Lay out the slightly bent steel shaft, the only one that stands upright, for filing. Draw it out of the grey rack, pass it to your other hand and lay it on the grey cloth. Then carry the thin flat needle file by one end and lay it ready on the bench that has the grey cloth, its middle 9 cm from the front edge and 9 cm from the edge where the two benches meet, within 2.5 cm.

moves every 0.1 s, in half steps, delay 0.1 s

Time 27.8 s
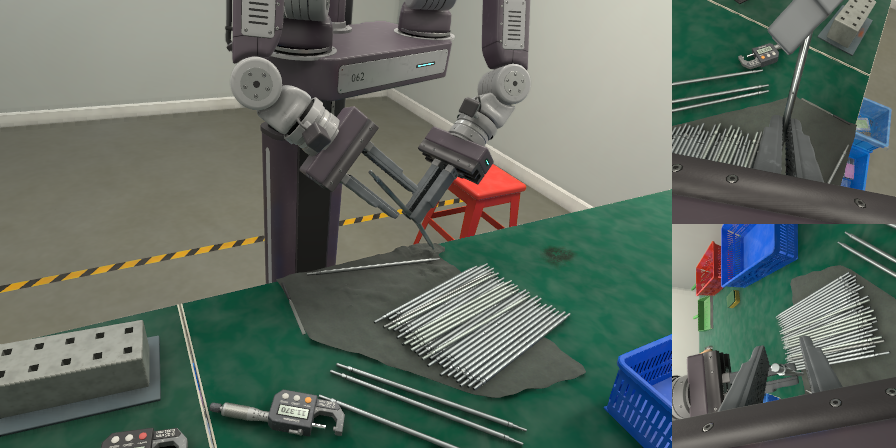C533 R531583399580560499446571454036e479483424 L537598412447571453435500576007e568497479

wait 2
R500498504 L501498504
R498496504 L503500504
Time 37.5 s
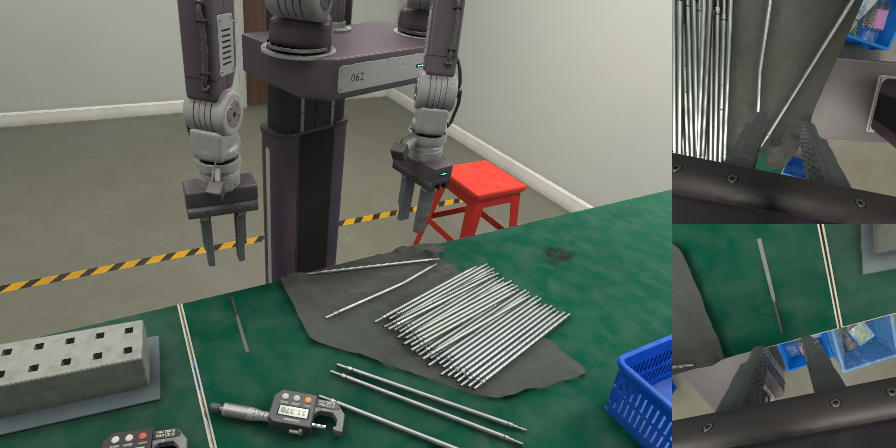C533 R459625411500600500407500463040e463493422 L546622445500600500446500584038e549499477

done
